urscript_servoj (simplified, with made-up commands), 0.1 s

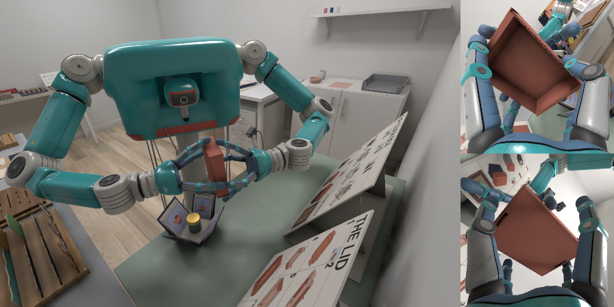R joints 39 35 -49 98 139 -36 -84, 416 19 222, -3 100 5, 2 -5 100, 126, tips 0 -73 123, 73 0 123, 0 73 123, -73 0 123. L joints 35 43 -47 100 142 -39 2, 422 41 204, 1 -100 0, -100 -1 0, 83, tips 0 52 123, 84 0 118, 0 -44 123, -87 0 116. Torso joints 460. Base. Camera 829 -44 508, -82 23 -52, 30 95 -5
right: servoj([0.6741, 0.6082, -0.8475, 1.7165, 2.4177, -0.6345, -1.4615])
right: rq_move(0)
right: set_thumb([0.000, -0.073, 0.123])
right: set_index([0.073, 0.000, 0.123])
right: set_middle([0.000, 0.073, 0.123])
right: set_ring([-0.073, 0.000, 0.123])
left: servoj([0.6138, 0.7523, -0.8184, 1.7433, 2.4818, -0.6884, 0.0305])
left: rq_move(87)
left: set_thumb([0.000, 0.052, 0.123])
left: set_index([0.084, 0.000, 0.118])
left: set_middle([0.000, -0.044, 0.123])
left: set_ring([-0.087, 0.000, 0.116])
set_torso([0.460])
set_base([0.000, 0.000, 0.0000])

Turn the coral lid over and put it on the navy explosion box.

right: servoj([0.6736, 0.6088, -0.8489, 1.7160, 2.4188, -0.6334, -1.4629])
right: set_thumb([0.000, -0.070, 0.123])
right: set_index([0.071, 0.000, 0.123])
right: set_middle([0.000, 0.071, 0.123])
right: set_ring([-0.071, 0.000, 0.123])
left: servoj([0.6130, 0.7518, -0.8184, 1.7422, 2.4818, -0.6892, 0.0292])
left: rq_move(118)
left: set_thumb([0.000, 0.046, 0.123])
left: set_index([0.082, 0.000, 0.119])
left: set_middle([0.000, -0.035, 0.122])
set_base([0.000, 0.000, 0.0002])
